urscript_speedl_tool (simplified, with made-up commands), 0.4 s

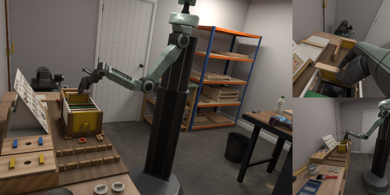R -393 453 1383, -41 90 -13, -38 -5 92, 4, tips 19 40 148, 21 71 150, 9 54 76, -13 51 67. Base. Camera 679, 4 29 96, 99 -15 0

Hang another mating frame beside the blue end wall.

speedl(in_tool([-0.049, -0.006, 0.101, -0.13, 0.01, -0.06]), a=5)
rq_move(255)
set_thumb([0.000, 0.000, 0.000])
set_index([0.000, 0.000, 0.000])
set_middle([0.000, 0.000, 0.000])
set_ring([0.000, 0.000, 0.000])
set_base([0.000, 0.000, 0.000])
